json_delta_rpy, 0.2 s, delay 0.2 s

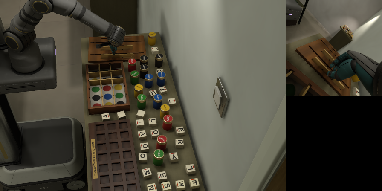R 450 13 68, 1 5 -100, 7 100 5, 12, tips 13 27 104, 18 51 105, 3 51 105. Base. Camera 338 -1231 1139, 14 66 -74, 98 -18 3

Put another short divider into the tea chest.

{"arm": {"position": {"x": 5.8, "y": 17.1, "z": -5.1}, "rotation": {"roll": 0.5, "pitch": 0.0, "yaw": -0.5}}}
